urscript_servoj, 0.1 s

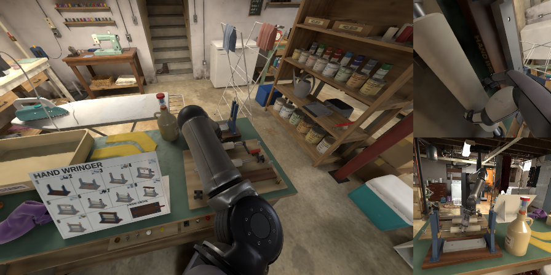R joints 107 27 -41 79 28 -16 -20, 338 -576 36, -50 -2 -87, 59 -74 -32, 43, tips 13 11 105, 19 67 105, 5 68 106, -8 34 56. Torso joints 829. Base. Head -56 46. Camera 96 -70 683, 39 -58 -72, -83 -56 0
servoj([1.8704, 0.4794, -0.7153, 1.3713, 0.4900, -0.2856, -0.3475])
rq_move(118)
set_thumb([0.013, 0.011, 0.105])
set_index([0.019, 0.067, 0.105])
set_middle([0.005, 0.068, 0.106])
set_ring([-0.008, 0.034, 0.056])
set_torso([0.829])
set_base([0.000, 0.000, 0.0000])
set_head([-0.9734, 0.7966])

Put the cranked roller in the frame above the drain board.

servoj([1.8686, 0.4812, -0.7126, 1.3713, 0.4902, -0.2822, -0.3478])
rq_move(131)
set_thumb([0.013, 0.010, 0.105])
set_index([0.019, 0.062, 0.105])
set_middle([0.005, 0.064, 0.105])
set_ring([-0.008, 0.034, 0.055])
set_base([0.000, 0.000, -0.0002])
